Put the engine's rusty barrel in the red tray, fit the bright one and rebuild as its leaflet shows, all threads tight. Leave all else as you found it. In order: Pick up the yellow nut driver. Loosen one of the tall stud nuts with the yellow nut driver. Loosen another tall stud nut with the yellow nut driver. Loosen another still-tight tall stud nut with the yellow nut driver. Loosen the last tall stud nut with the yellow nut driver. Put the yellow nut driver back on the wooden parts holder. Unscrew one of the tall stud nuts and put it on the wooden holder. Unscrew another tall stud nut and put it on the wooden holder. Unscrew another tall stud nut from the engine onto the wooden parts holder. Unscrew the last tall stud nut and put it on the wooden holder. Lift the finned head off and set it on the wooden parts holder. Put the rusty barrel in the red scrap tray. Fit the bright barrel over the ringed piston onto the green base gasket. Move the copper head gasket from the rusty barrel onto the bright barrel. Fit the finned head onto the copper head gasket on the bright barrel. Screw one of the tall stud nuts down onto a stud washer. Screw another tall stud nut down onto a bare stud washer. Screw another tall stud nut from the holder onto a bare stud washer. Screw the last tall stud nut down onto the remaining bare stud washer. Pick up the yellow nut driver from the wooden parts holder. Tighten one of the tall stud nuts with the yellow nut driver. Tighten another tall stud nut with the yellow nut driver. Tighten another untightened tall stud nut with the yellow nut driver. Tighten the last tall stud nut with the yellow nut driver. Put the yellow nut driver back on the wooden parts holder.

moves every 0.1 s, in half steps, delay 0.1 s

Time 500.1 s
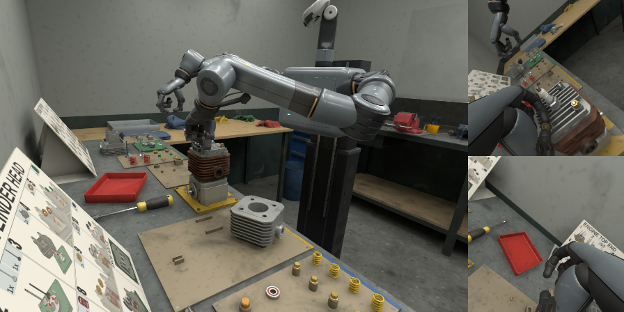C517 R436534496500600500417500444009t517528607i526564609m506543574r487540567e490482594 L476550428500600500554500416000t517463608i525440609m506456574r487460566e573519399

L502500496498420500500t501491496i499509496
L506500496498404502500t501492496i499507497m500500497r500500497
L506500496500402502500m500500497r500500497
L504500498502402500500i499508496m500500497r500500497
L504500498500402500500m500500497r500500497
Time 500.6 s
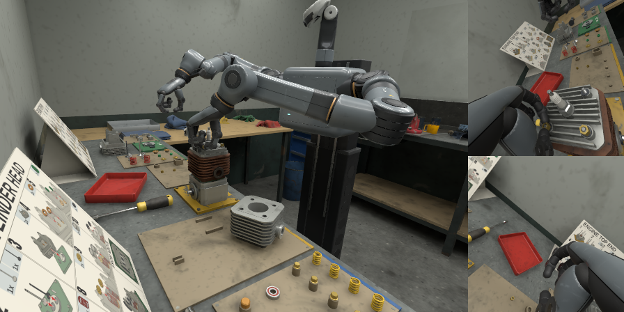C517 R436534496500600500417500444009t517528607i526564609m506543574r487540567e490482594 L476550427501600499599499484000t516462607i525441608m506456569r487460561e584521394

L504500498500402502500m500500497r500500497
L504500500500402502500
L504500504500402500500t503492497m500500497r500499498e446504527
L504498506498408500500i499506497m500500497
L502498506498442500500r500499499
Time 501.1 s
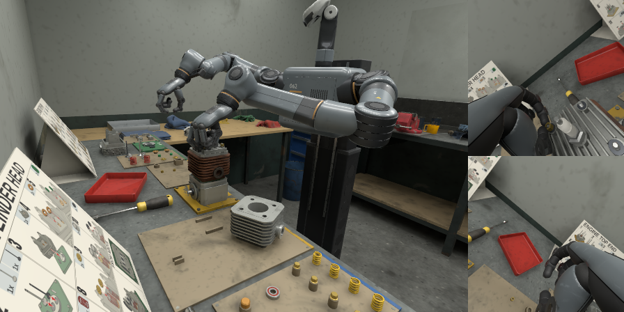C517 R436534495500600500417500444009t517528607i526564609m506543574r487540567e490482594 L478550427500600500573500568000t517458605i525444607m506456565r487459558e574523399

L499498506i499507497m500499498r500499499
Lt502495497r500499499
Lr500499499
L500500502500500500500
hold
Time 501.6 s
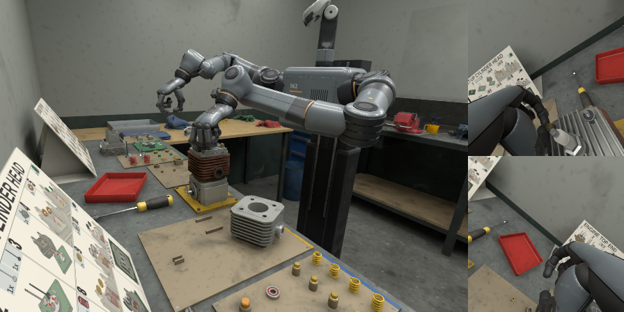C517 R436534495500600500417500444009t517528607i526564609m506543574r487540567e490482594 L478550426499600500567501575000t516457605i525446607m506455563r486458556e572523400

hold
Lt502494498i499507497
hold
L499498506500504498500t502498499i500504498m500501502r500500502
R500500500 L499498508500512498500t501505500i500498499m500501507r500501505
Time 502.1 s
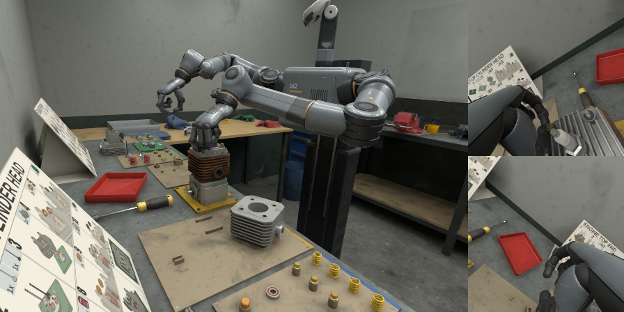C517 R436534495500600500417500444009t517528607i526564609m506543574r487540567e490482594 L478550426499600500567501574000t516457606i525446608m506455563r486458557e572523400

L497500506500542498500t501512502i500493501m500500508r500502508
L495500506500576498500t502513502i501492501m500499507r500501505
L496498504500594498500t502511502i501493501m500500506r500501505
L498500500502600500500i500497500
L496500498502600500500t500501500
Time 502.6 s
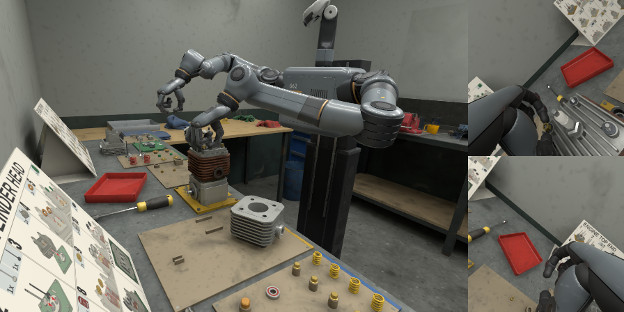C517 R436534496500600500417500444009t517528607i526564609m506543574r487540567e490482594 L477550428501600499599499517008t518471608i525437609m506456574r487460566e582522395

L496500496502598500500r500500501
L496498498502598500500
L496498502502600500500
L494498504502600502500
L496498504502596502500
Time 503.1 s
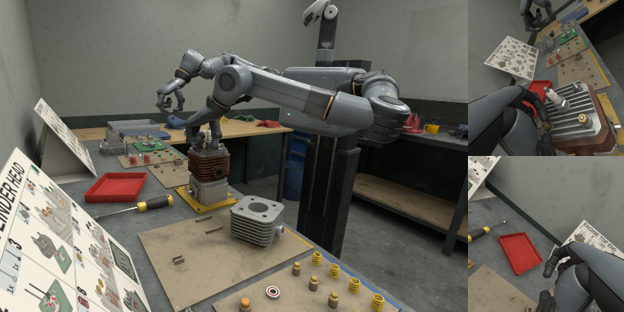C517 R436534495500600500417500444009t517528607i526564609m506543574r487540567e490482594 L476550427500600498573499432008t518471608i525437609m506456575r487460567e578519396

L498498504502566500500
L498498504502528500500
L500498502
hold
hold
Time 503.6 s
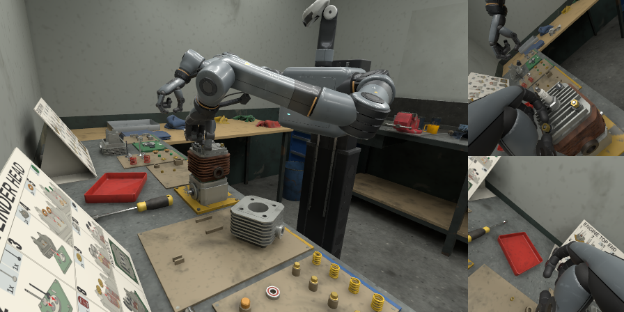C517 R436534495500600500417500444009t517528607i526564609m506543574r487540567e490482594 L475550428499600500549500413008t518470608i525437609m506456575r487460567e572518399

hold
Lt500496500i500504500
hold
Li500504500
Lt500497500i500499500
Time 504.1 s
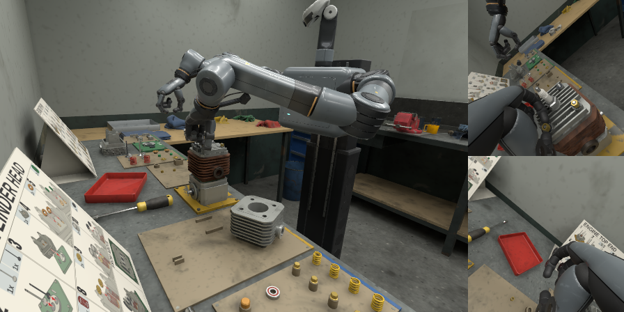C517 R436534495500600500417500444009t517528607i526564609m506543574r487540567e490482594 L475550428499600500550500413002t518467608i525440609m506456575r487460567e572518399

L502500498500498500500i500499500
Lt499497500
Lt500496500
L500500500500498500500
L500500500500496500500t500496500
L500500500500490500500t500499498i500503498m500500499
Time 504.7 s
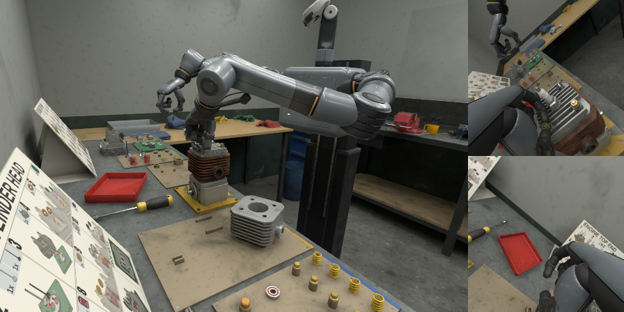C517 R436534495500600500417500444009t517528607i526564609m506543574r487540567e490482594 L476550428499600500551500414000t517463608i525439609m506456575r487460567e572518399

L502500500500456500500t501496497i500507497m500500497r500500497
L502500498500420500500t501493495i499509496
L506500496500406500500m500500497r500500497
L506500498500402500500t502492496m500500497r500500497
L504500498500402500500m500500497r500500497
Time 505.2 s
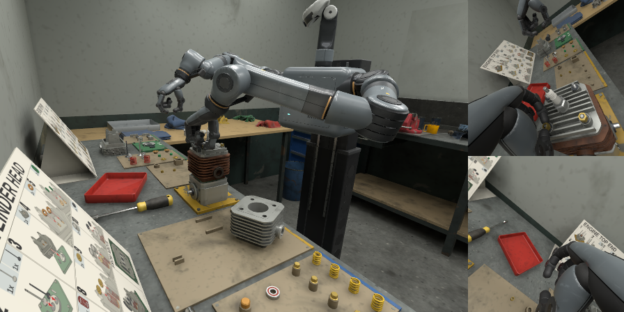C517 R436534495500600500417500444009t517528607i526564609m506543574r487540567e490482594 L476550428500600499586499449000t516462607i525441608m506456572r487460564e581519395

L504500498500402502500m500500497r500500497
L504500498500402502500m500500497r500500497
L504500502500400500500e461504517
L504500506500400500500t502493497i499507497m500500497r500499498
L503498508498408500500m500500497r500499498
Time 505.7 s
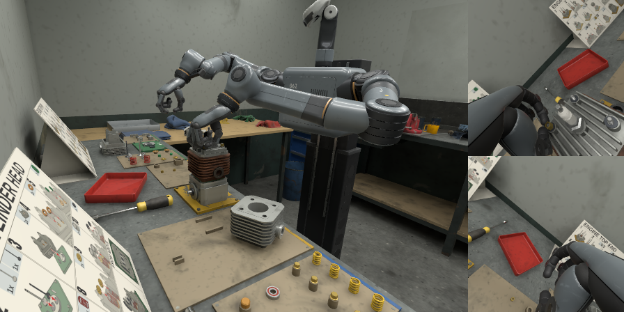C517 R436534495500600500417500444009t517528607i526564609m506543574r487540567e490482594 L477550426500600500588499547000t517458605i525444607m506456567r487460559e577521397

R500500504 L501498508498444500500t502495498i500506497
Lt502495498i499506497m500499498r500499499
L499498506500498498500t503494498i500507497
Lr500499499
L500500502500500500500
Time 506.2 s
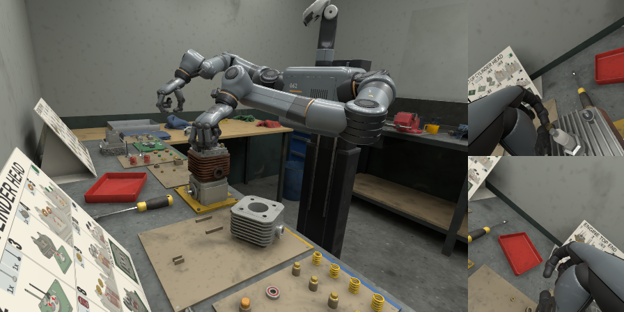C517 R436534495500600500417500444009t517528607i526564609m506543574r487540567e490482594 L478550427500600500567500574000t516456605i525445607m506455563r487458557e572522400

L500500502
hold
Lt503494497i500507496
hold
L499500506500502498500
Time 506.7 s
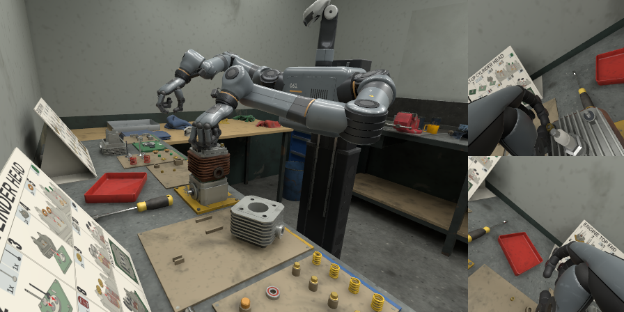C517 R436534495500600500417500444009t517528607i526564609m506543574r487540567e490482594 L478550426499600500567501575000t516456606i525446608m506455563r486458556e573522400

L499500506500506498500t502500499i500502498m500501503r500501503
R500500500 L497498506500520496500t501509501i500496500m500502507r500503506
L497498506500556496500t501513502i501492501m500500506r500503507
L497500506500586498500t502513502i501492502m500501508r500501507
L496500502500598500500t502510501m500500506r500499505
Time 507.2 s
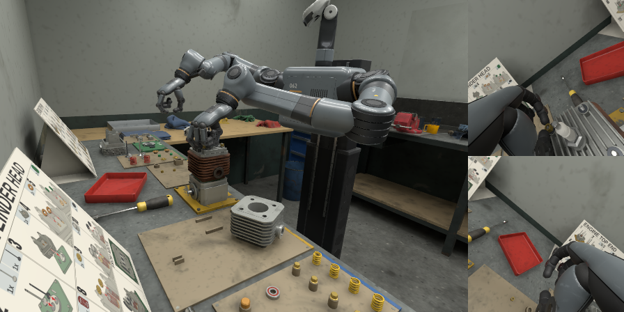C517 R436534495500600500417500444009t517528607i526564609m506543574r487540567e490482594 L477550427501600499589500545004t517468607i525439609m506456571r487461564e578521397

L496498498502600500500t500503500i500499500r500499503
L498500496502598500500e525482486
L496500498502598500500t500498500
L496498500502600500500
L496498504502600500500
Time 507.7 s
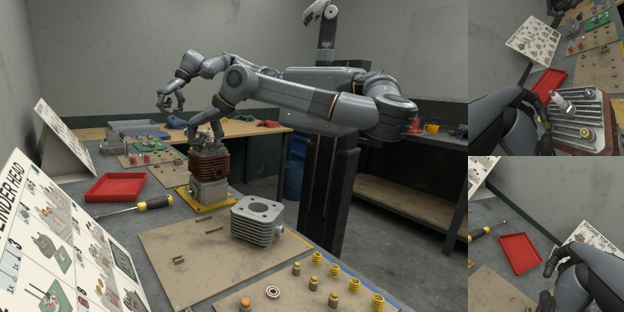C517 R436534495500600500417500444009t517528607i526564609m506543574r487540567e490482594 L476550427501600499594499465007t517470607i525438609m506456575r487460567e584518393

L496496504502598502500
L496496504502586502500
L498498504502550500500
hold
L502498502500502500500
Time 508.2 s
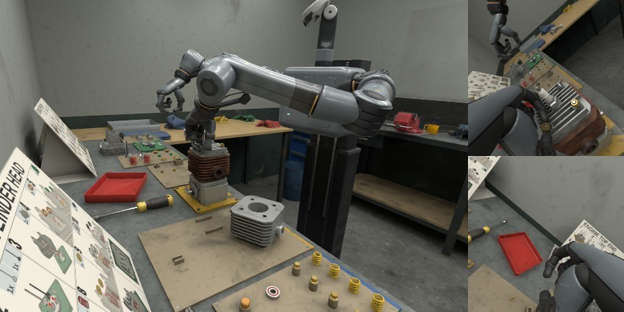C517 R436534495500600500417500444009t517528607i526564609m506543574r487540567e490482594 L475550428500600500550500413006t518470607i525438609m506456575r487460567e572517399

R502498500 L502498500
hold
Lt500498500i500504500
Lt500496500i500505500
hold
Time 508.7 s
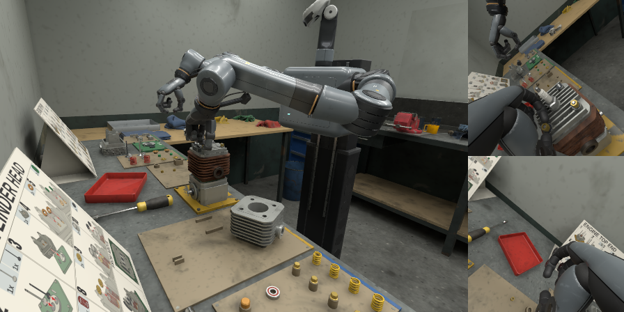C517 R436534495500600500417500444009t517528607i526564609m506543574r487540567e490482594 L476550428499600500550500413003t518468608i525440609m506456575r487460567e572517399

R500500502 L500500500t500497500i500499500
R500500500 Lt500497500
hold
L500500498500498500500t500497500
Lt500496500
